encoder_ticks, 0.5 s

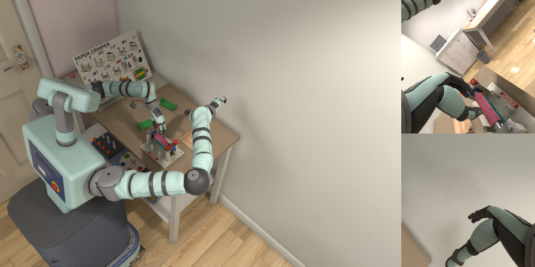R joints 107 81 -84 105 -140 50 -130, 648 -239 313, 47 7 -88, 87 13 48, 81, tips 13 -10 103, 18 89 104, 3 90 105. L joints 78 28 -43 97 113 -96 13, 459 -59 170, -1 0 -100, 4 100 0, 31, tips 13 -17 105, 20 -61 105, 5 -62 105. Torso joints 196. Base. Camera -184 -788 1363, 50 38 -78, 68 -73 9
3263,2967,1098,3241,458,2622,565,81,13,-10,103,18,89,104,3,90,105,2932,2363,1558,3148,3331,953,2191,31,13,-17,105,20,-61,105,5,-62,105,196,0,0,2048

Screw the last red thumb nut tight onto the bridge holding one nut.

3263,2967,1098,3241,459,2621,566,81,13,-10,103,18,89,104,3,90,105,2879,2495,1608,3151,3339,964,2182,32,13,-17,105,20,-61,105,5,-62,105,196,0,0,2048
